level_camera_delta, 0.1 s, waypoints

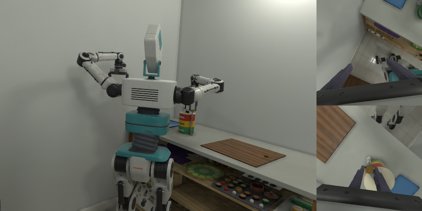R 305 300 1880, 0 100 0, -94 0 35, 36. L -312 164 1819, 0 100 0, 97 0 -23, 128. Base. Camera 527, 1 15 99, 100 -6 0

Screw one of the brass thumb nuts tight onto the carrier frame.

R500501500500496500464 L500500501
